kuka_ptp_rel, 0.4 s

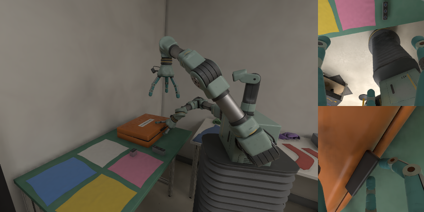R joints 85 69 -96 129 -162 94 58, 490 -370 56, 54 -20 -82, -77 28 -57, 84, tips 0 -100 138, 22 12 147, -22 12 147. L joints 141 0 -108 51 -95 142 -94, 453 0 465, 0 0 -100, 0 -100 0, 142, tips 0 82 147, 71 -41 147, -71 -41 147. Torso joints 332. Base. Camera 366 775 622, 14 -95 -28, -99 -16 4

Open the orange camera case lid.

R: PTP_REL {A1 0.21, A2 -0.31, A3 0.37, A4 -1.06, A5 0.73, A6 -0.31, A7 -0.71}
R: GRIP(82.7)
R: SET_thumb({thumb_x 0.0, thumb_y 0.8, thumb_z 1.1})
